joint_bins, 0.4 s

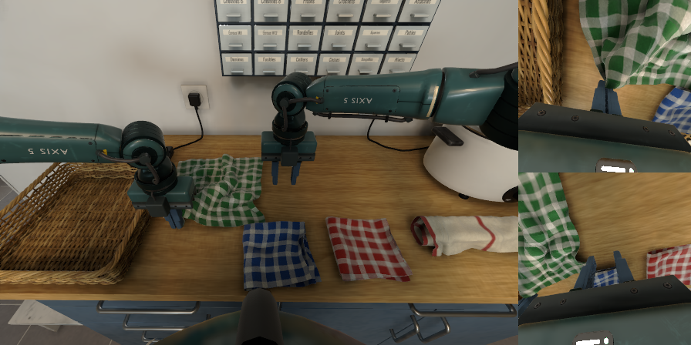R joints 101 20 -105 85 -79 80 -116, 496 -60 993, 1 0 -100, -1 -100 0, 33. L joints 104 46 -115 116 -88 72 -113, 403 186 947, 0 0 -100, 1 -100 0, 1. Torso joints 423. Base. Head 0 42. Camera 113 1 1358, 74 0 -67, 0 -100 0

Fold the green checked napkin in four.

122 109 128 131 123 122 151 76 128 128 128 128 128 128 128 0 128 128 128 128 128 128
